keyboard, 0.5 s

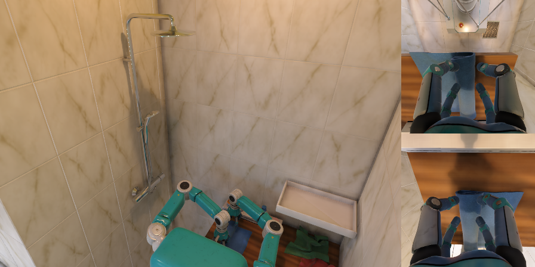R 205 1293 1149, -2 100 2, 29 2 -96, 48, tips 0 -30 123, 30 0 123, 0 31 123, -31 0 123. L 113 1293 975, -1 100 1, -96 0 -28, 48, tips 0 30 123, 30 0 123, 0 -31 123, -31 0 123. Base. Camera 1357, 0 49 87, 100 0 0

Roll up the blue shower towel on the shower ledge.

R> a14 f4 w7 k4 l9 L> a13 f4 w7 k5 l8
